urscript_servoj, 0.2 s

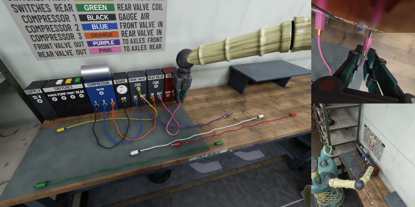R joints 133 37 45 109 -65 -64 44, 720 -177 63, 8 1 -100, 17 -98 1, 13. Torso joints 515. Head -4 39. Camera 134 -6 500, 78 -5 -62, -7 -100 0
servoj([2.3265, 0.6434, 0.7823, 1.8972, -1.1270, -1.1177, 0.7594])
rq_move(225)
set_torso([0.515])
set_head([-0.0656, 0.6731])

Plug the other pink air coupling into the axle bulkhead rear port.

servoj([2.2987, 0.6327, 0.7984, 1.8581, -1.1383, -1.1102, 0.7491])
rq_move(238)
